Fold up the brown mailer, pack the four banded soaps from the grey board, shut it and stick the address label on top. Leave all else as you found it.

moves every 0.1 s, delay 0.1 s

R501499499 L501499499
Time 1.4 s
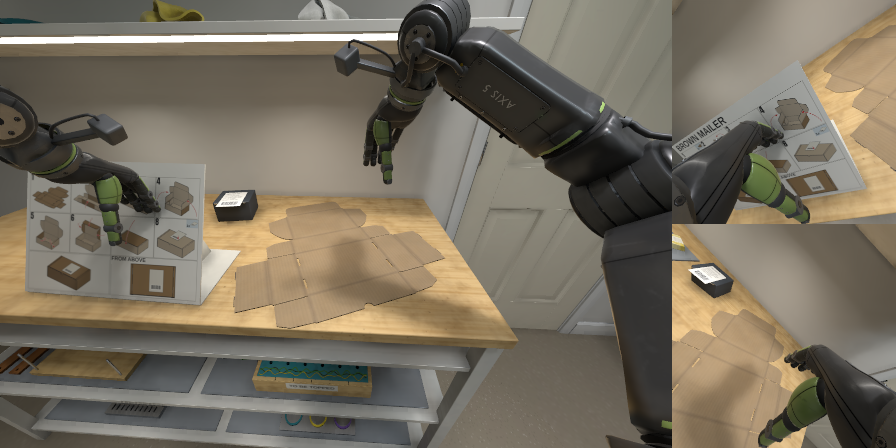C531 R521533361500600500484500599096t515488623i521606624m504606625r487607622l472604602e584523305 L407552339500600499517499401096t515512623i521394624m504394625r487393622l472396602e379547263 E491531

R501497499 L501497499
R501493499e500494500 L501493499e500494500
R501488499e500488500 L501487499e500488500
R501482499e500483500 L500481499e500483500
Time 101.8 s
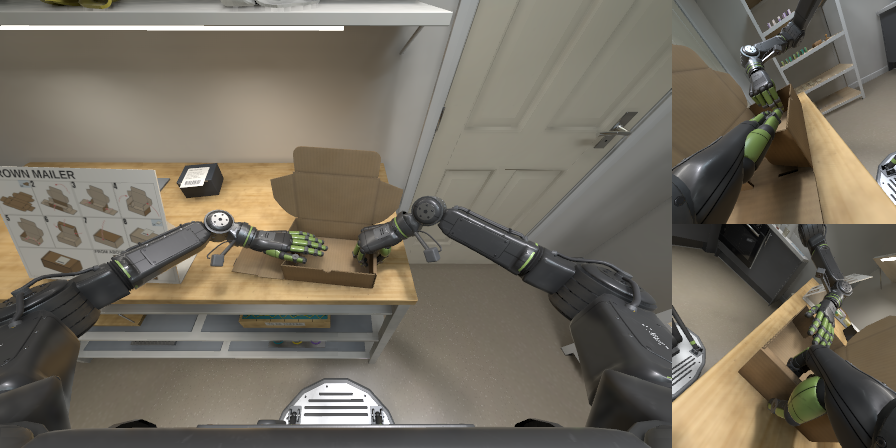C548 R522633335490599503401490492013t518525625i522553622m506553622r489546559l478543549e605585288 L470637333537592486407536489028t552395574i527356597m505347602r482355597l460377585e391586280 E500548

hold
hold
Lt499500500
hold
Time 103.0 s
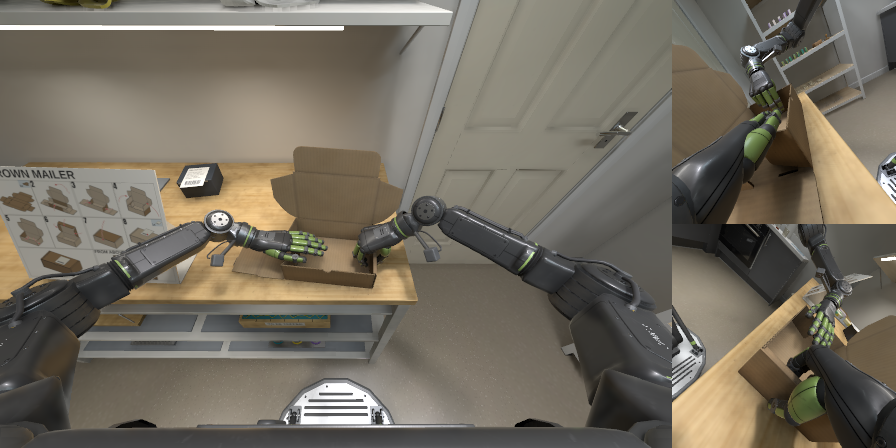C548 R522633335490599503401490492013t519525625i522553622m506553622r490546559l478543549e605585288 L470637333537592486407536489028t550395574i527356597m505347602r482355597l460377585e391586280 E500548

Lt501500501
Lt500500501
hold
Lt499501500
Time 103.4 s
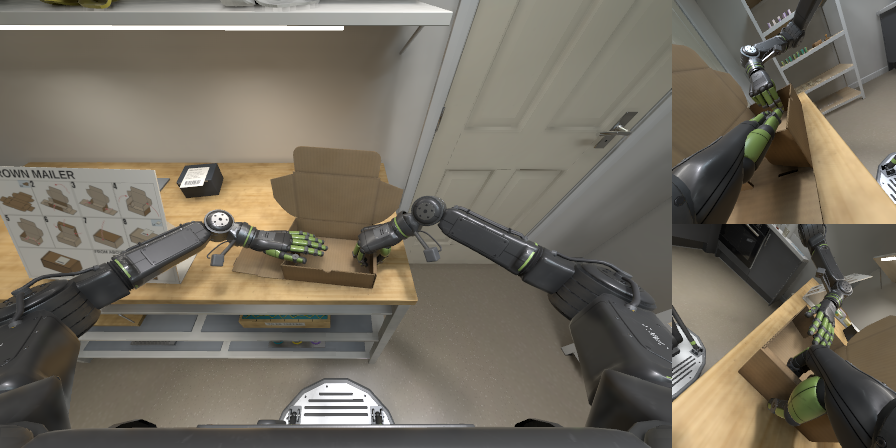C548 R522633335490599503401490492013t519525625i522553622m506553622r490546559l478543549e605585288 L470637333537592486407536489029t552395574i527356597m505347602r482355597l460377585e391586280 E500548

Lt500501500
Lt499500500
hold
hold
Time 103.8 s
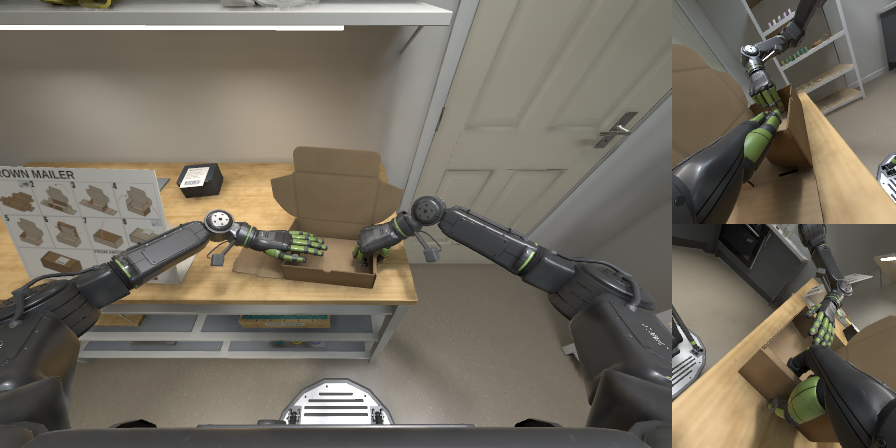C548 R522633335490599503401490492013t519525625i522553622m506553622r490546559l478543549e605585288 L470637333537592486407536489028t550395574i527356597m505347602r482355597l460377585e391586280 E500548

Lt499499501
hold
R501515496 L501500500
R501510496 L501496500t500501500
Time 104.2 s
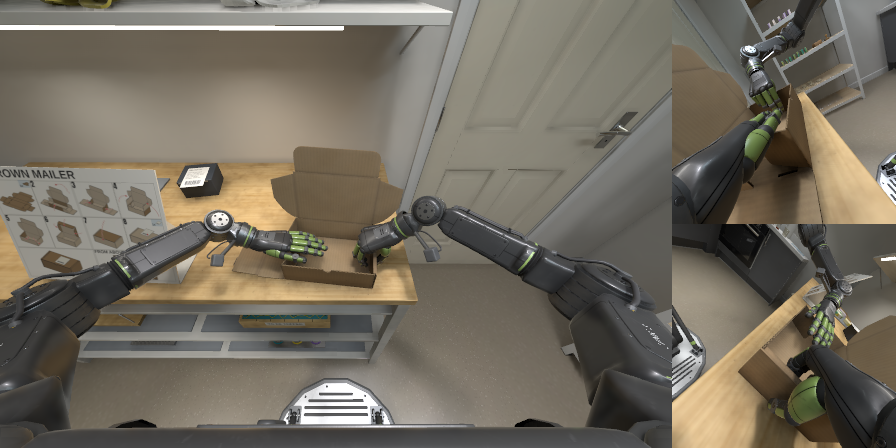C548 R522633335490599502401490492013t519525625i522553622m506553622r490546559l478543549e605585288 L470637333537592486407536489028t551394574i527356597m505347602r482355597l460377585e391586280 E500548

R501506496 L501491501t499501500
R500503497l500499502 L500487500t501501501
R500501497 L499484499t503501501
R500500497 L499483498
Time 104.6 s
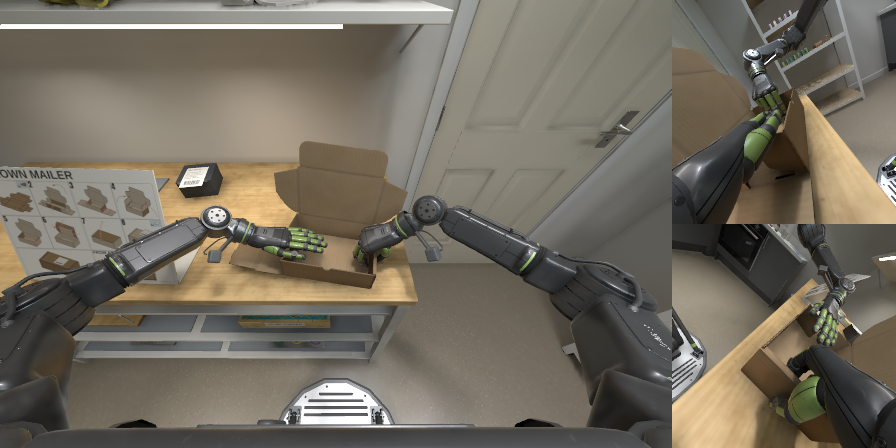C548 R522633334489599501401489493010t518528625i522553622m506553622r490545559l478543549e605585286 L470633333537592486407535489029t551395575i527356597m505347602r482355597l460377585e390584279 E500548

R502499497 L500486497
R505499497499500503500r500499499 L502490498501500500500t501501500
R510499497499499502500t500521493i500499500 L504491498502500500500
R515499498499498502500 L506489497503500500500t501500499
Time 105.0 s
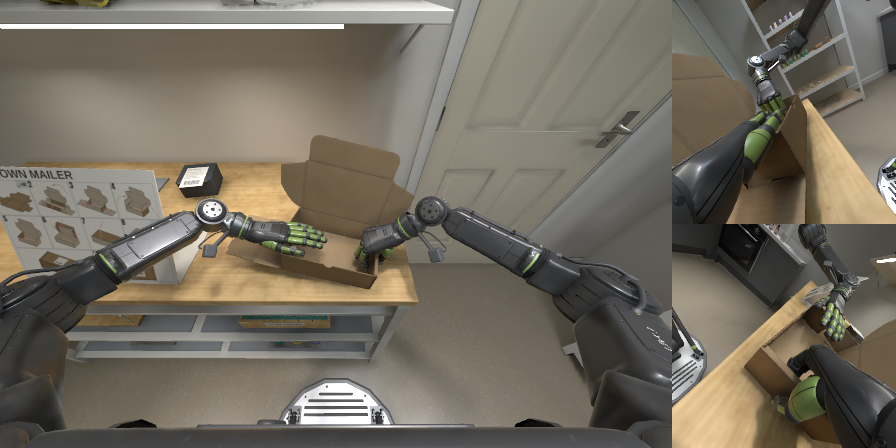C548 R523633333488599500401488492007t517532624i522554623m506553622r490545558l478542550e606585285 L470628332536592486407535489029t552395575i527356597m505347602r482355597l460377585e389582279 E500548

R519499498499497502500i500498499 L507486496503500500500t499499499
R521499498499497502500i500497499 L508483496503500500500t498499499
R522499498500497501500t500518494 L509482496504500500500
R522499498500496501500t500517494i500495498r500499499 L509482495504500501500t502500500e497490502
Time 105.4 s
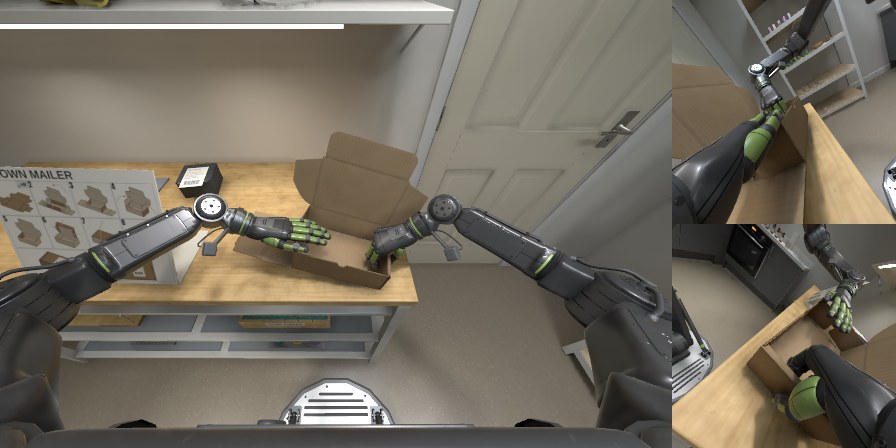C548 R531633333487599499402487488005t517534624i522556623m506553622r490545558l478542551e609585283 L473622331536593490407535491028t551395574i527356597m505347602r482355597l460377585e387580278 E500548

R522499498499496501500i499494498 L508483495503500501500
R521500498499496500500 L508483495503500500500t504501500
R518500498500496500500r500499499 L507485495503500500500
R516499498500497500500 L506486495
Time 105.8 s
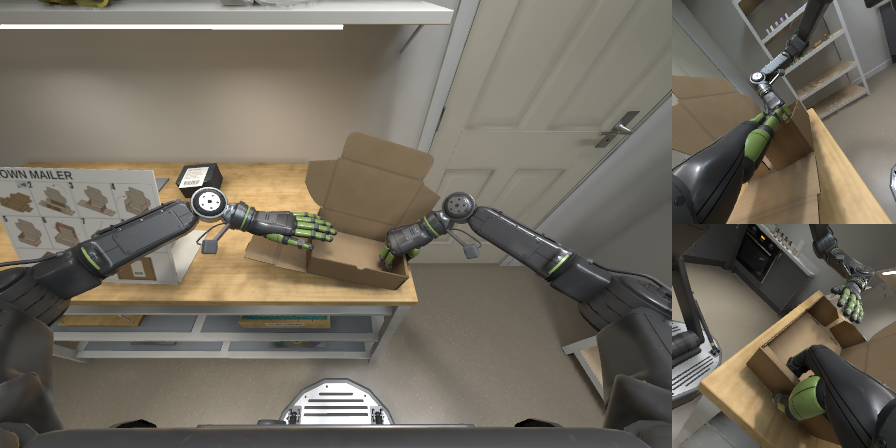C548 R541633333487599497403487482005t517534624i522556623m506553622r490545557l478542551e612583280 L476615330535594495406535492029t554395574i527356597m505347602r482355597l460377585e386577279 E500548

R513499498500498500500 L505489495501500501500
R510499499500498500500 L503492496
R506499499 L502495497501500500500
hold
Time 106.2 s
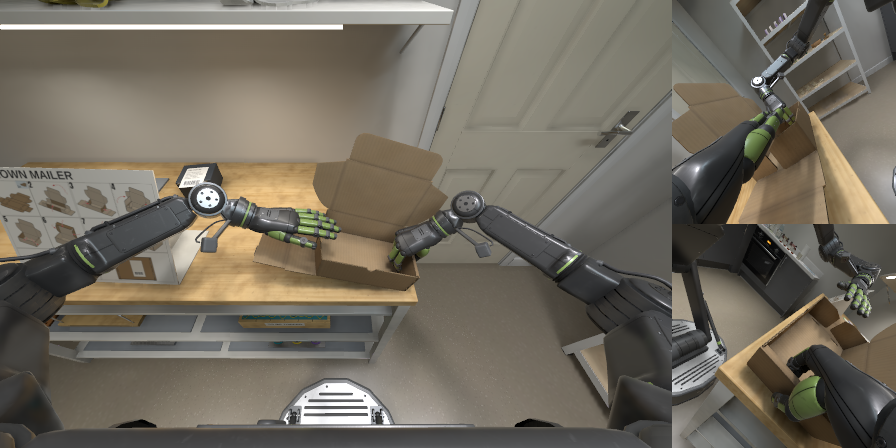C548 R546633332487599497403487479005t517534624i522556623m506553622r490544557l478542551e613583279 L478611329534594497406534493029t555396574i527356597m505347602r482355597l460377585e386575279 E500548

hold
hold
hold
Ri499493497r500499499 L500499499
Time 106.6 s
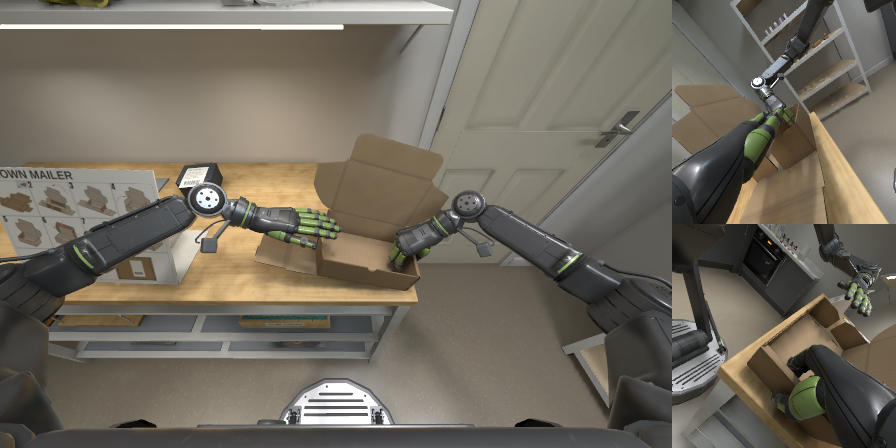C548 R546633332487599497403487479005t517534624i522556623m506553622r490544557l478542551e614583279 L478611328534594497406534493029t555396574i527356597m505347602r482355597l460377585e386575279 E500548

R499498497
R499497497
Rt500515495
hold
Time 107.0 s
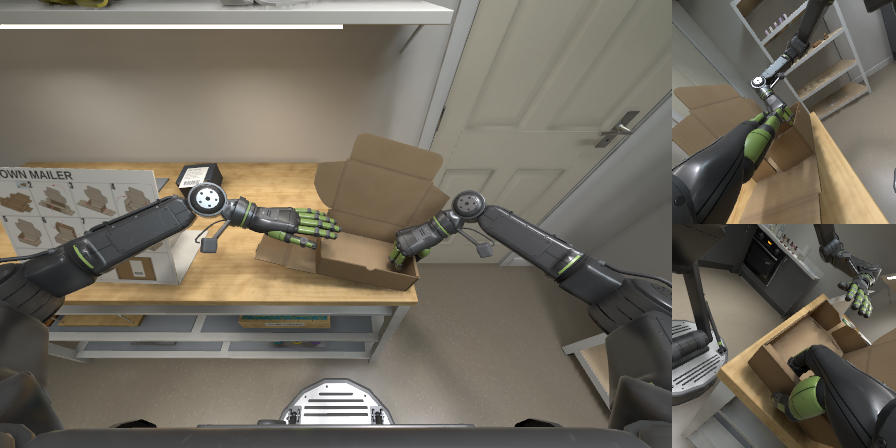C548 R546633332487599497403487478005t517534624i522556623m506553622r490544557l478542551e614582278 L478611328534594497406534493029t555396574i527356597m505347602r482355597l460377585e386575279 E500548

hold
R500499499 Lt501501501i500501501
Lt514512507i497506507m499513511r500504504
Lt523539524i493519517m499556524r501532521l501509508
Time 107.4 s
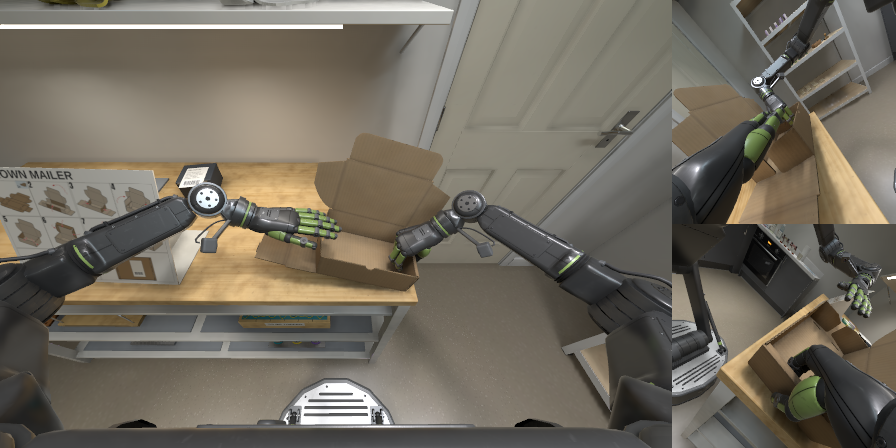C548 R546633332487599497403487479005t518534624i522556623m506553622r490544557l478542551e614582278 L478611328534594497406534493030t556396575i526357597m505347603r482355597l460377585e386575279 E500548

Lt510568540i491525520m500596501r505581514l508551519
Lt471587543i492525517m502589465r507596474l517578495
Rt500518494i499491497m500498499 Lt441580526i495521511m503550450r506567451l515567467
Lt449549509i498513506m502514466r503523459l518529459
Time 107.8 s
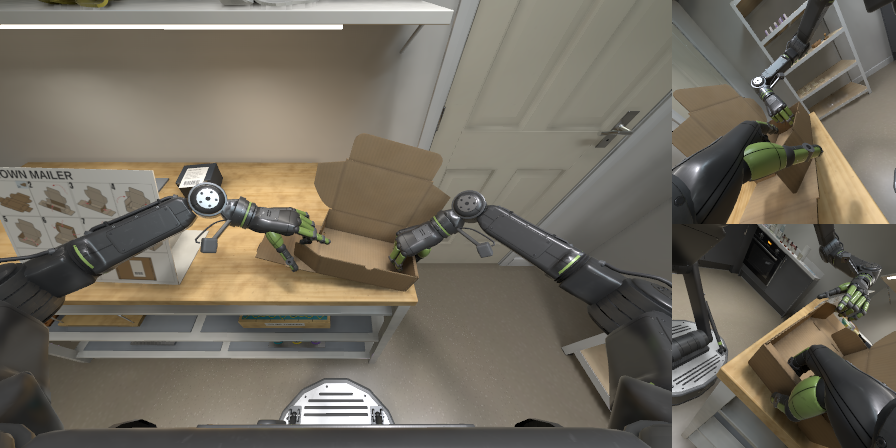C548 R546633332487599497403487479005t518534624i522556623m506553622r490544557l478542551e614582278 L478611328534594497406534493043t558476622i516385620m505451595r489452597l465450594e386575279 E500548

Rr500499499 Lt472524498m501502488l506504477
Rm500499500 Lt490509498r500500494l501500493
Lr500499496l501500497
Lt498501499
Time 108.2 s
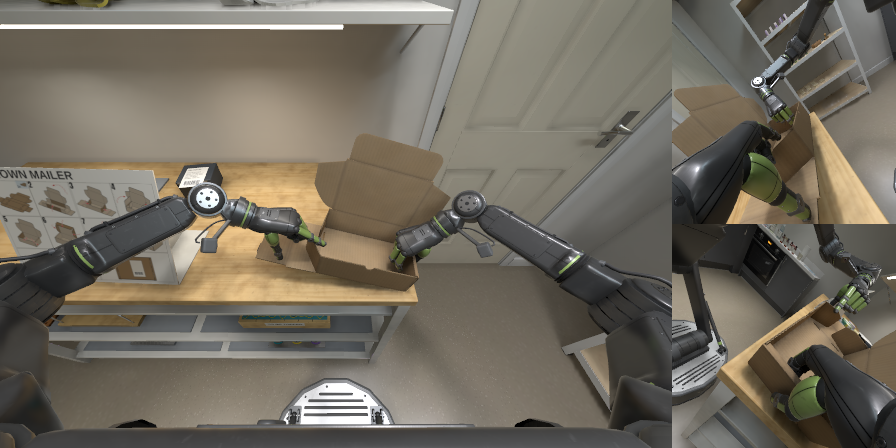C548 R546633332487599497403487479005t518534624i522555623m506552622r490544557l478542551e614582278 L478611328534594497406534493072t517512623i515394624m507456574r490460568l479461561e386575279 E500548

Lt499500500l500500499
hold
hold
R501498499500498500500 L496496499501496502500
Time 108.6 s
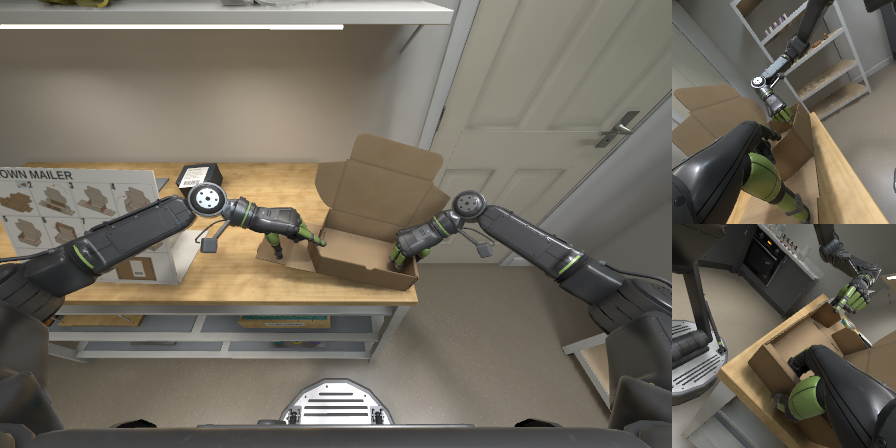C548 R546633332487599497403487479005t518534624i522555623m506552622r490544557l478542551e614582278 L478611328534594497406534493072t516512623i515394624m507456574r490460566l479461560e386575279 E500548

R503498500500496498500 L492493499501491503500
R503499500500495496500 L491492499501489503500
R503499500500494495500 L491492498500489504500
R503499500500494494500 L491492499500489504500
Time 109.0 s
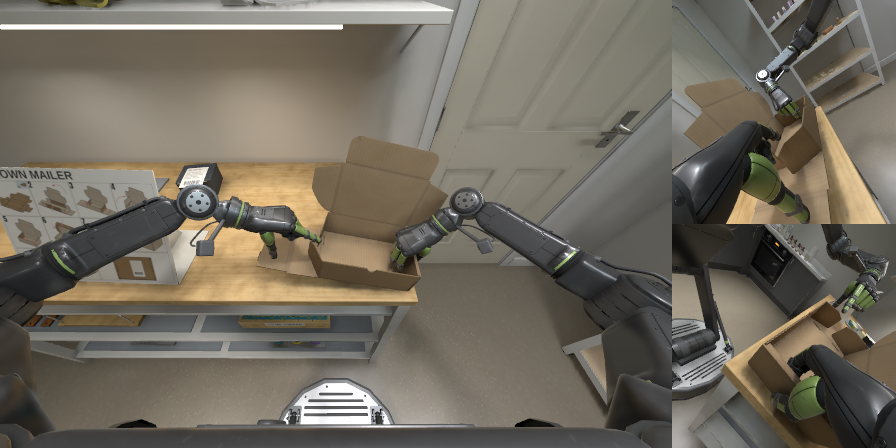C548 R547633332492600496404491473005t518534624i522555623m506552622r490544557l478542551e613582280 L475609329530595502406530482072t515512623i515394624m507456574r490460566l479461560e382572277 E500548

R503499500500494493500t499518494i499490496e495492511 L491492499500489504500
R502500500500495493500 L491492499501489504500
R501500500501496493500 L492493499501489504500
R499499499501498494500 L492492499501489504500
